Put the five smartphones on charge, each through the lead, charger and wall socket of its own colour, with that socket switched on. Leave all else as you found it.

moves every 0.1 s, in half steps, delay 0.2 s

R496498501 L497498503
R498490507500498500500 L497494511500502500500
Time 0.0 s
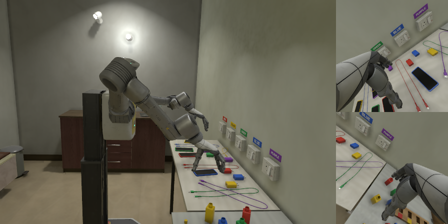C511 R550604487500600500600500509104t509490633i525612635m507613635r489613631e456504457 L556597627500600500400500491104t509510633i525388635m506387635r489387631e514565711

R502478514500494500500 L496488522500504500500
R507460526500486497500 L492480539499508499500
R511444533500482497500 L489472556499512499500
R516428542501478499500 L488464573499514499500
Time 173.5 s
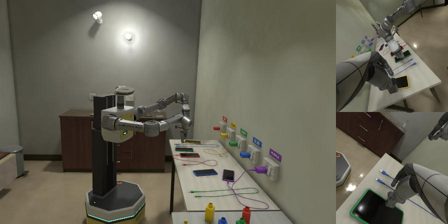C511 R539654726500600498493502600007t517534623i518568624m507547580r489543571e478604645 L545617786502600491481509598000t518461622i519436624m507453580r489456571e482597871

hold
hold
hold
hold
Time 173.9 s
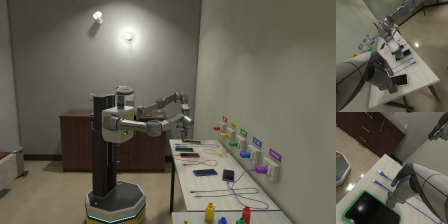C511 R539654727500600498492503600007t517534623i518568624m507547580r489543571e479604645 L544616787502600492480509598000t518461622i519436624m507453580r489456571e480597872

hold
hold
hold
hold
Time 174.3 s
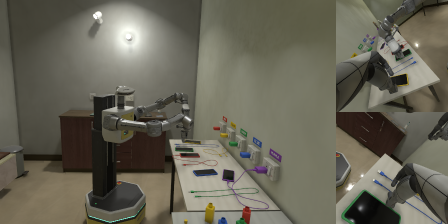C511 R540654726500600498492502600007t517534623i518568624m507547580r489543571e479604645 L545617787502600492480509598000t518461622i519436624m507453580r489456571e481597872

R478498509
R459500521
R456506523500502500500
R464512519
R478510512
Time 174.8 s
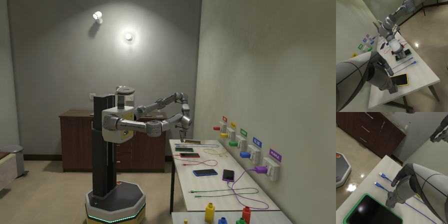C511 R535655729500600497492503600007t517534623i518568624m507547580r489543571e478604643 L545617787502600492480509598000t518461622i519436624m507453580r489456571e481597872

hold
hold
hold
R497512500500498500500t500501500i500499500
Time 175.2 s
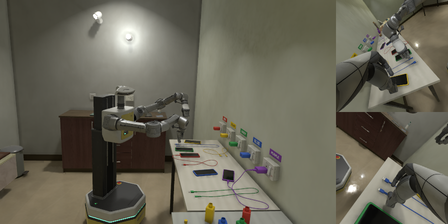C511 R531656731500600497493503600007t517534623i518568624m507547580r489543571e478605642 L545617787502600492480509598000t518461622i519436624m507453580r489456571e481597872

R497526500500496500500
R499536499500496500500
R499536499500496500500e504522510
R499530499e503514506 Le507506496
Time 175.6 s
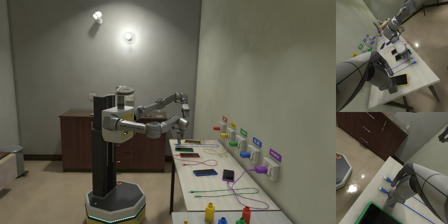C511 R531661731500600497491503600006t517535623i518568624m507547580r489543571e478608643 L545617787502600492480509598000t518461622i519436624m507453580r489456571e481597872

R497522500
R496518498
R497512500
hold
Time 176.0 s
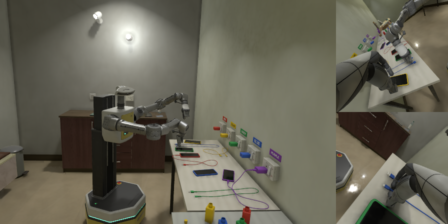C511 R531667732500600498490502599006t517535623i518567623m507547580r489543571e478610643 L545617787502600492480509598000t518461622i519436624m507453580r489456571e481597872

R497510497
Ri500500502
hold
Rt500502500
Rt501505500i500497501
hold
